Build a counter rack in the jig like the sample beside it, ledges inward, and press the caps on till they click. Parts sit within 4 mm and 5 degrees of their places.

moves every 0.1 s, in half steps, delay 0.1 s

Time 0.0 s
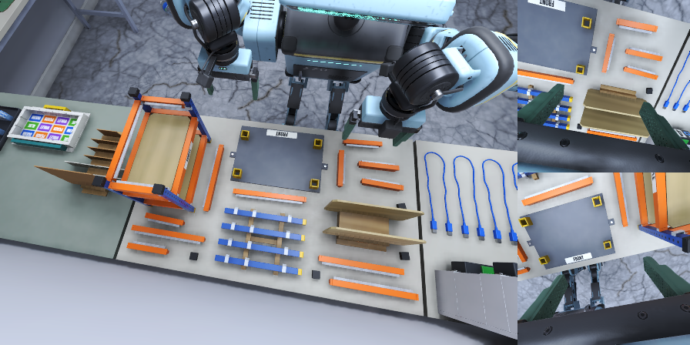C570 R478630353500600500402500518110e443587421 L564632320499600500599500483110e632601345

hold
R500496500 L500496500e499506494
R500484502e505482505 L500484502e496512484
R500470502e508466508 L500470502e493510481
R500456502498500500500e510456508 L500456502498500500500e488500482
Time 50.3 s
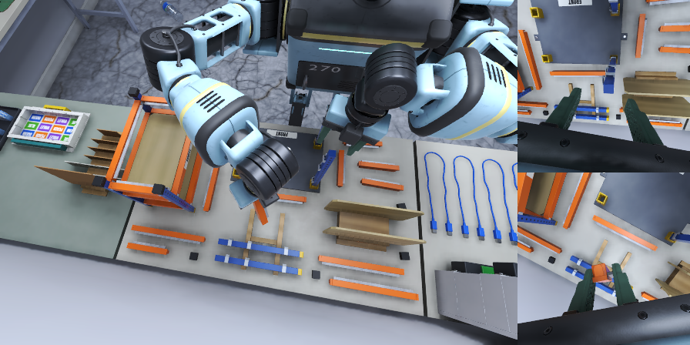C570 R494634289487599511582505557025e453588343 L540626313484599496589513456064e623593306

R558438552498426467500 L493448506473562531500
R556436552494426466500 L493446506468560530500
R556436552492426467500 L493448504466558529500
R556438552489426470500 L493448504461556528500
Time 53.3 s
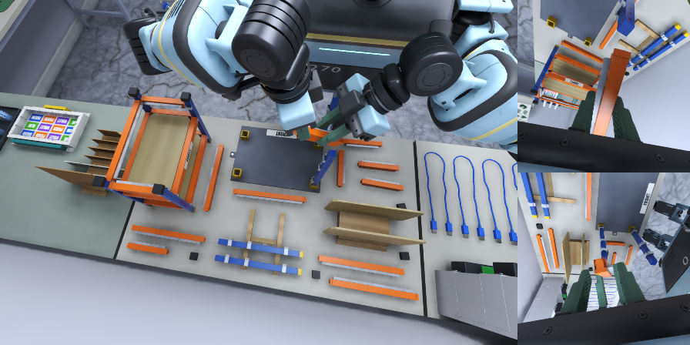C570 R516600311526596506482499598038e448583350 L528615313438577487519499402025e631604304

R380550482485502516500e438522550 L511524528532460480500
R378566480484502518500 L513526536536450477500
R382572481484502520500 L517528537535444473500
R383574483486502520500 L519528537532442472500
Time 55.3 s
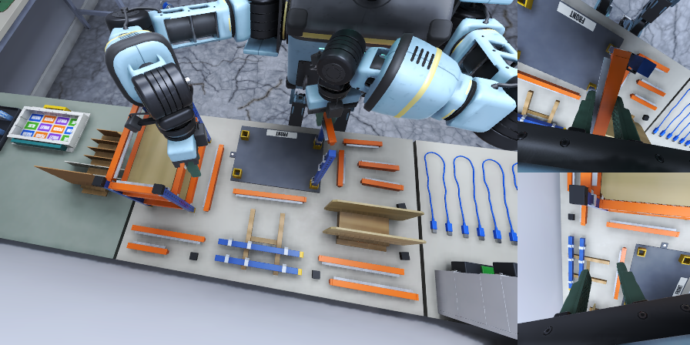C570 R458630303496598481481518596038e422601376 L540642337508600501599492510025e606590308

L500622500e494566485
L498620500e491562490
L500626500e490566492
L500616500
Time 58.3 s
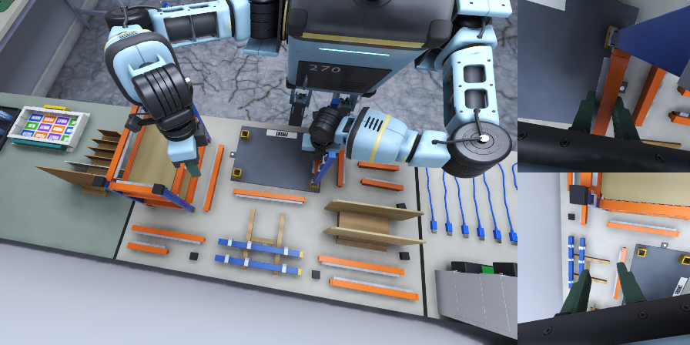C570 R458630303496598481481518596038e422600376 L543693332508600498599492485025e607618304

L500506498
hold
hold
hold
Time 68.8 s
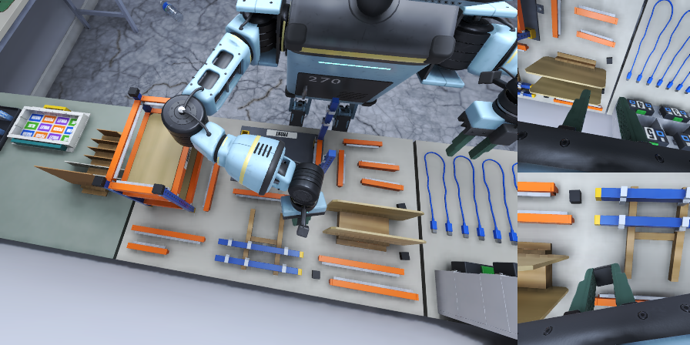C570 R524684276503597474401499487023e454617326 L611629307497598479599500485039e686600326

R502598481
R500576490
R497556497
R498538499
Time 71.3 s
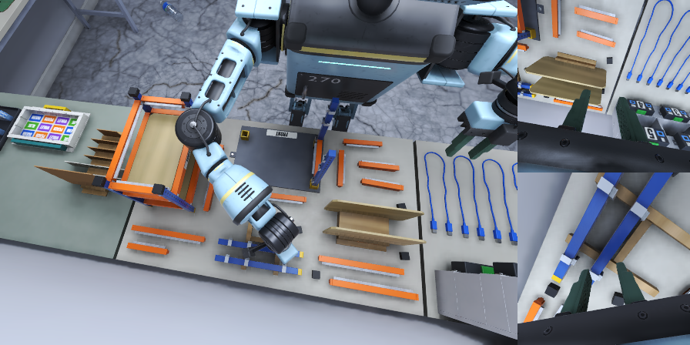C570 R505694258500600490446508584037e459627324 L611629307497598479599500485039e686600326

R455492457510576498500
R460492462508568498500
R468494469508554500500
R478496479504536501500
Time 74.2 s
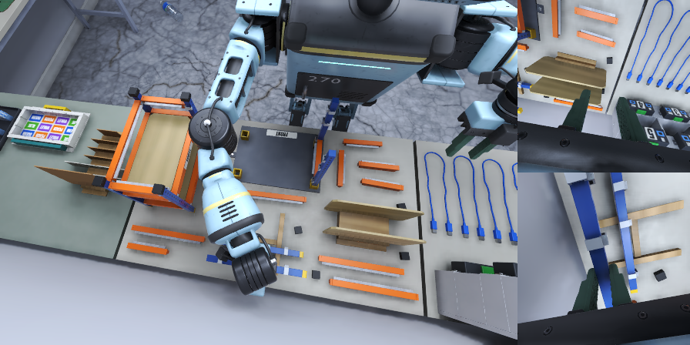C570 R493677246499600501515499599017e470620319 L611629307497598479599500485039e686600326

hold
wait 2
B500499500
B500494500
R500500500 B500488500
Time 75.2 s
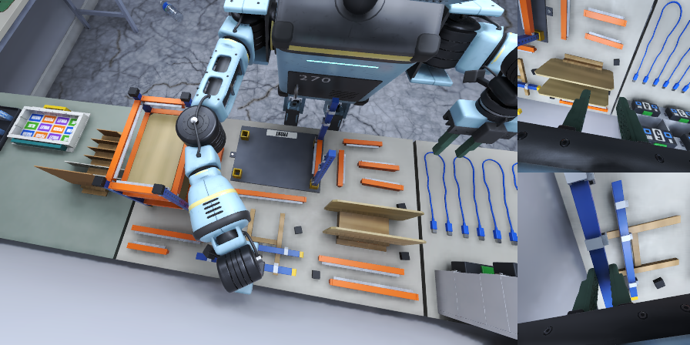C570 R484677248499600501515499599017e462619320 L602629308496598479599500484039e678600327

B501466500
B500465500
B500465499
B500466499
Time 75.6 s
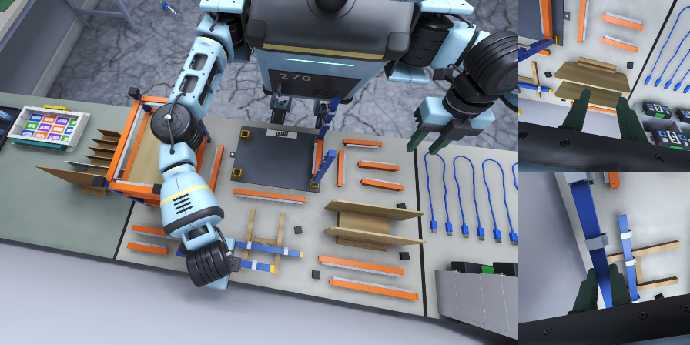C570 R469677250499600501515499599017e448619322 L588629310497598479599500484039e664600329

B501469499
B501472500
B500477500
B500482500
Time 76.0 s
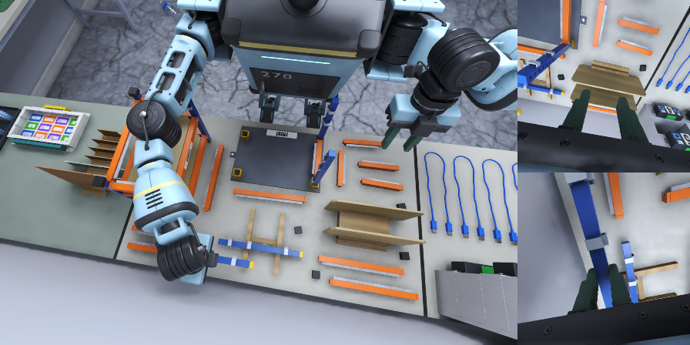C570 R456677252500600501515499599017e434619325 L574629312497598479599500484039e650600331

B500488500
hold
hold
hold
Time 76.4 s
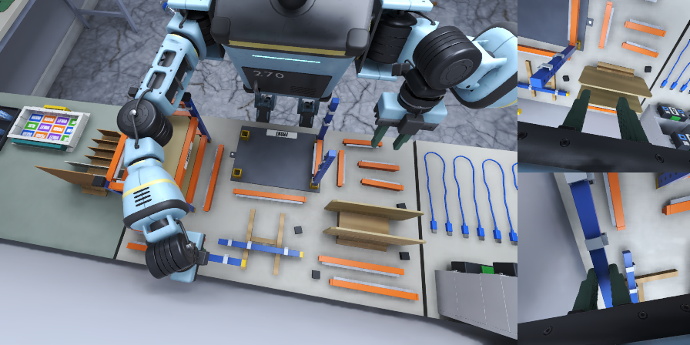C570 R452677253500600501515499599017e429619326 L570629313497598479599500484039e645600332

hold
hold
R505482521495480497500 L478490493510482508525
R515462544491458496500 L457482486520462516500
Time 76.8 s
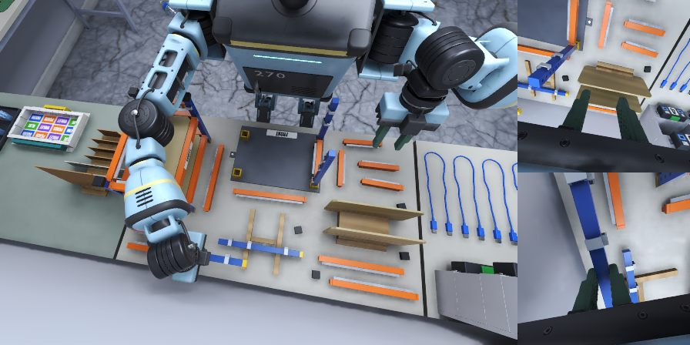C570 R453676253500600501514499599017e429619326 L570629313496598480599501486040e645600332

R517448560488442495500 L442476481527450518500
R519444567488434495500 L433474479531442519500
R522438573484428496500 L429470478536438520500e452476463
R525434576483426496500 L426468477541434517500
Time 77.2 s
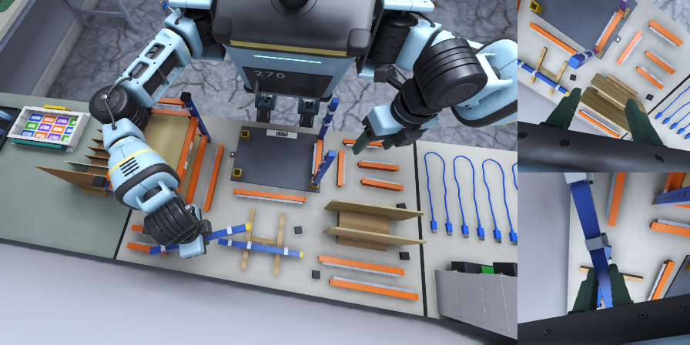C570 R456666266505600492470509595017e413616333 L557623309487599498596513526064e637597324

R524432581481424498500 L426466475544434512500
R524432581480424501500 L424466476545434507500
R524434579476424504500 L424466476547436505500
R525432578475426506500 L426464475549438500500
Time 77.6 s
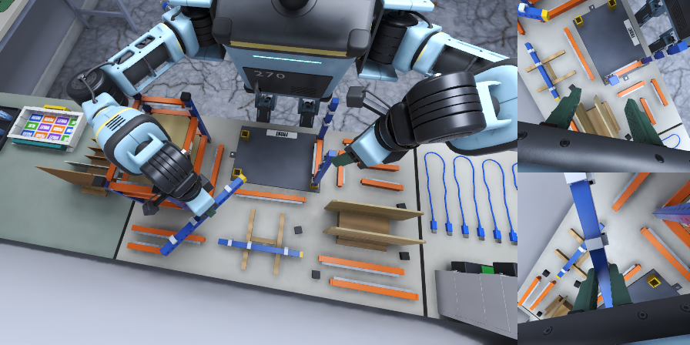C570 R462652283512598482425521562017e400612343 L541616304474594521570503572064e625592315

R525432578475426508500e468472537 L426464475550440496500e438482474
R524432579474426511500e472470536 L424464476554440493500e437478478
R524434579472428511500e475474533 L426464475555444489500e432486476
R524434579472430511500e479476530 L428462475556446486500e428492475
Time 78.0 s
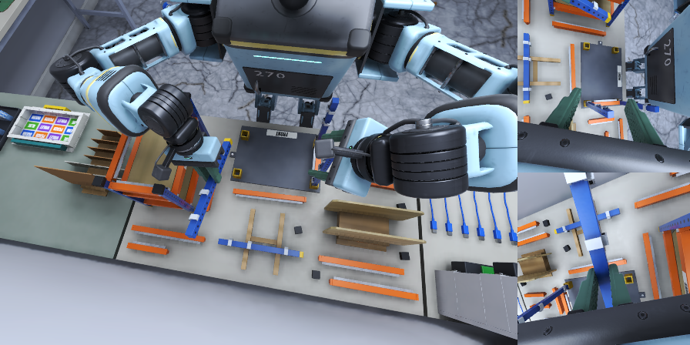C570 R467637299519594472403522509017e393607351 L525608298463582543532468589064e611588309

R525432578470430513500e482474527 L425464473558448484500e425492479
R525434576469430516500e489472523 L425462473559452479500
R521442567471440515500e493472520 L426462475560456477500
R515454554477454514500 L427464479560460475500
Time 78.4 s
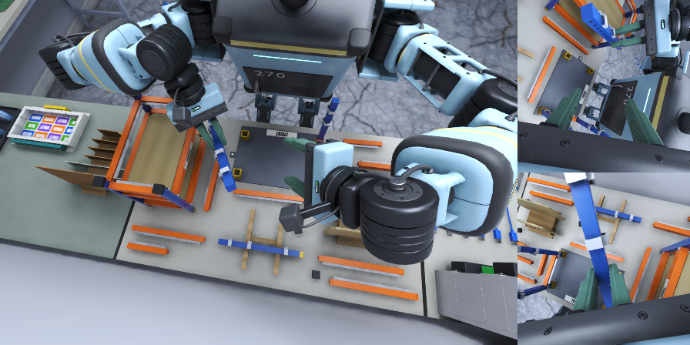C570 R472623316526589463410508457017e389602357 L509599293454565561494429571064e594586305

R510474531487474507500 L432486498549470480500
R505488511494490501500 L437506522532480486500
L451524537517490494500
L463528542
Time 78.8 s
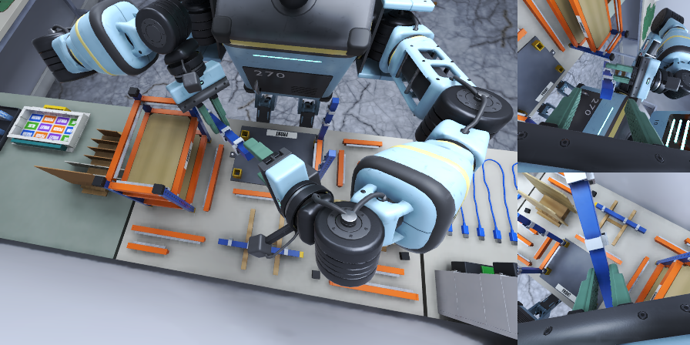C570 R474619321528587460419500442017e388598359 L494598294449551570471414542064e580588303

L479520530
hold
hold
hold
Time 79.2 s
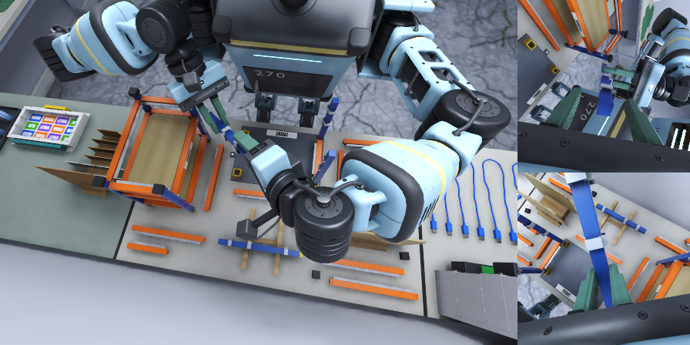C570 R474619321528587460419500442017e388598359 L490601299449550570471413541064e580590303

hold
L500500500
L500500500500500500460
L499500502500500500460
L497500503500500500460
L498500500500500500460
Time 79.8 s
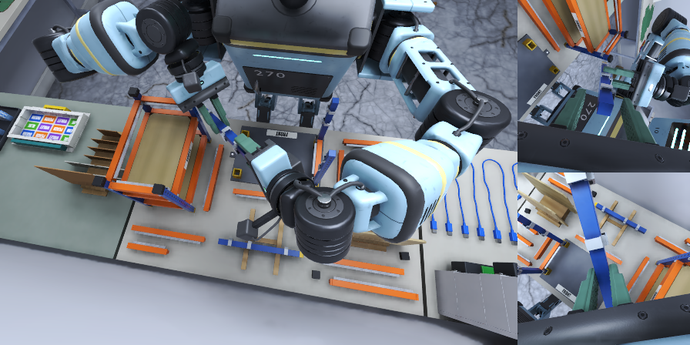C570 R474619321528587460419500442017e388599359 L490601299449550570471413541044e581590303

L500500500500500500470
hold
hold
hold
R500500500500500500521
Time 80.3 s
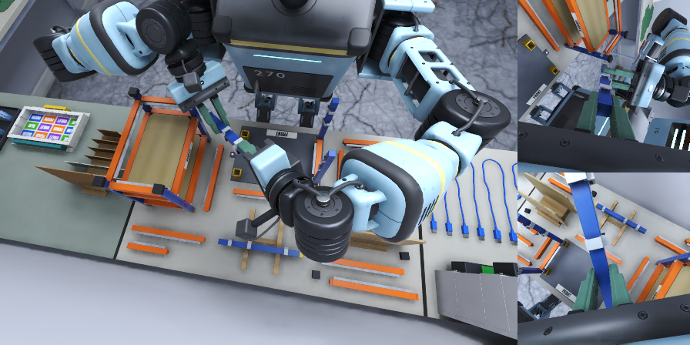C570 R474619321528587460419500442017e388599359 L490601299449550570471413541018e580590303

hold
hold
hold
R498498500
R491474513
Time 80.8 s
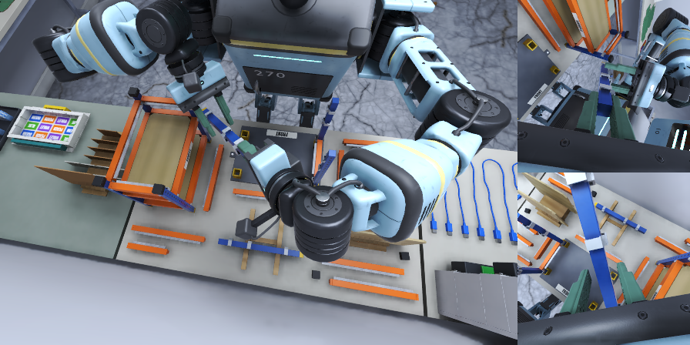C570 R474619321528587460419500442038e388598359 L490601299449550570471414541018e580590303

R476446527 L498498500500500500500
R439460538506502509500 L496504507487508507500
R400496539511502518500 L489512515471518515500
R381530534514502523500e454528579 L483520523456530521500
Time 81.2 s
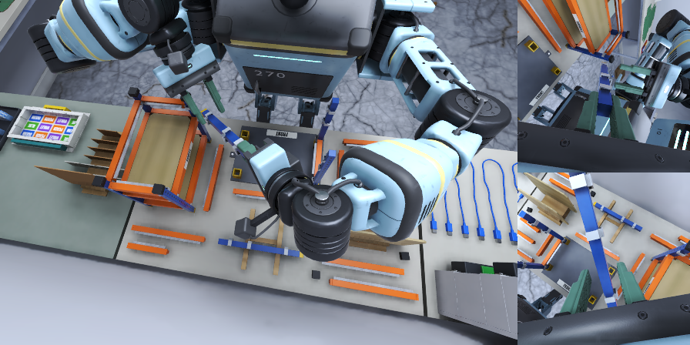C570 R468611326526588461418499443038e386596364 L490602300450552569473415545018e580589303

R371552530516502525500e457532591 L480524526449540525500
R371562530519504526500 L480526528447546526500
R373560527517504527500 L481524525447550526500
R392550522514502523500 L483526525448552521500
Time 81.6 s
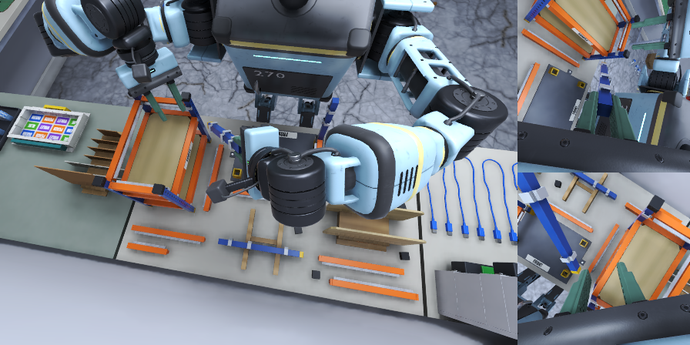C570 R441621333510595472418491443038e376603383 L486607305457569559504436577018e577587304

R414540519513502519500 L482526527449556519500e475484508
R449524511507502513500 L482524527452558516500e471482509
R481510505 L481526525454560513500
R498500500500500502500 L481522525455562511500
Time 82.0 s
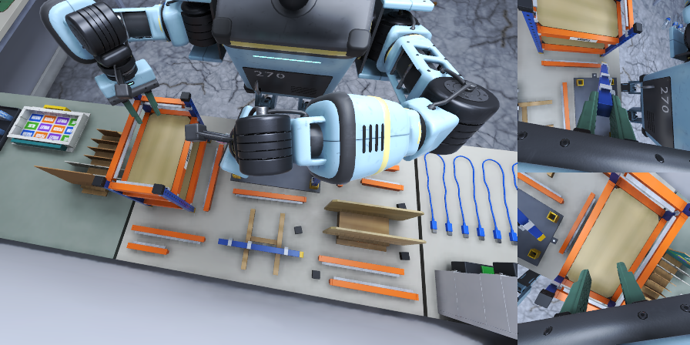C570 R423629338497598480419486443038e373608395 L482613311468584544545472585018e572584305

L483526525459564508500
L483522525462566503500
L481522525463566501500
L481522525465568498500e453486518
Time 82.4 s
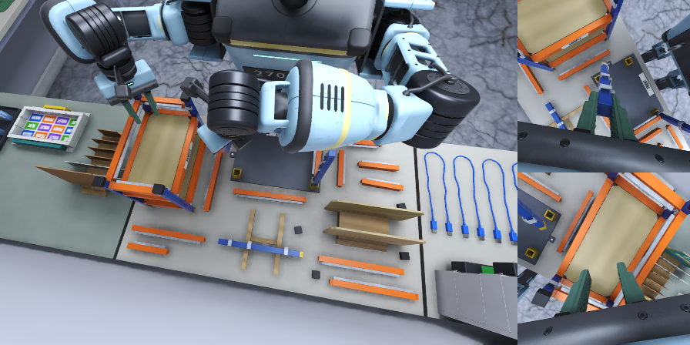C570 R422629338496598481419485443038e373608396 L478618316481594527581500558018e563583307

L481522525468570494500e454486522
R500500500 L483524523471568491500e451492520
L483528523475564490500e455496519
L490540517481548490500e467506510
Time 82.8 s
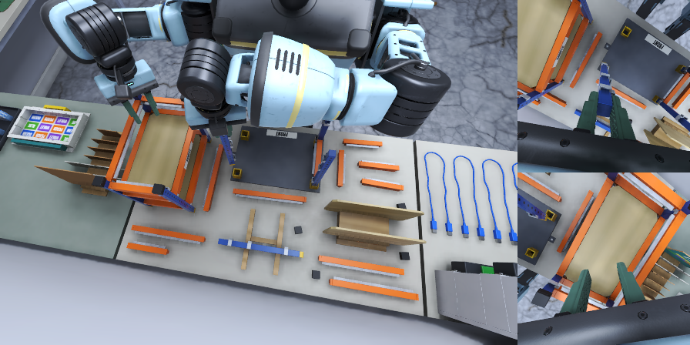C570 R422629338496598481419485443038e373608395 L474623321494599508599505509018e553580311

L494552508490526494500e481520498
L499538502498512499500
hold
hold
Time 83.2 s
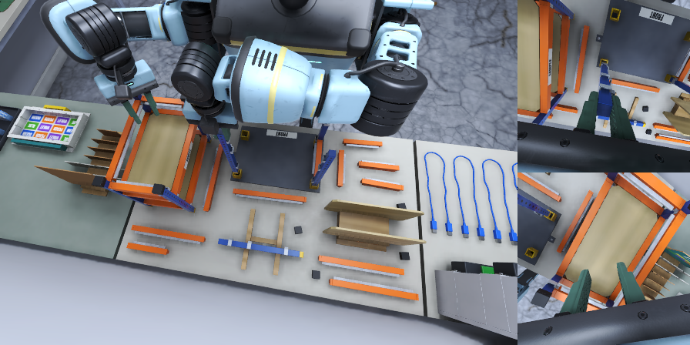C570 R422629338496598481419485443038e373609395 L472633324500600500599500484018e548583312

L500498502
hold
hold
L499500502500498498500
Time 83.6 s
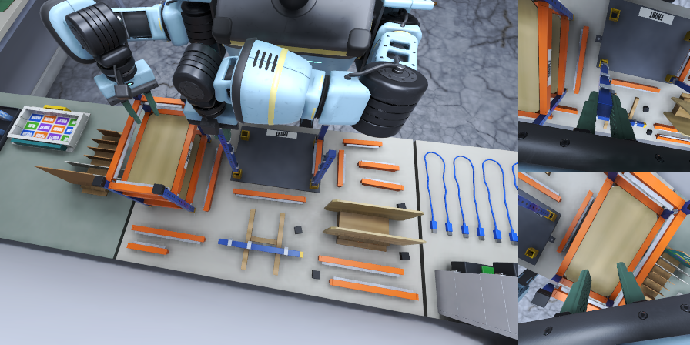C570 R422629338496598480419485443038e373608395 L472632324499600500599501484018e548583312

L499504502
L499510502
L500514500
L500516500
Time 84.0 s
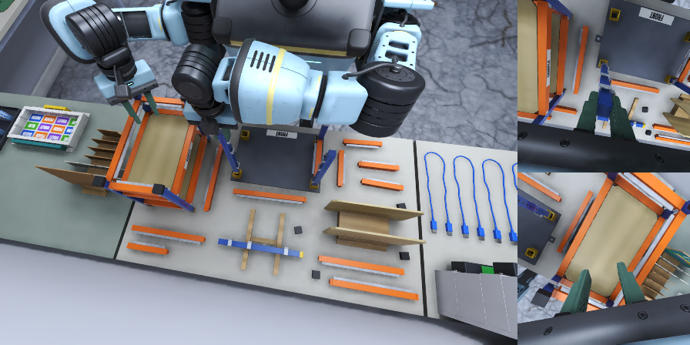C570 R422629338496598481419485443038e373609395 L472634324500600500599500485018e548583312

L500522500
L500528500
L500530500
L502528500
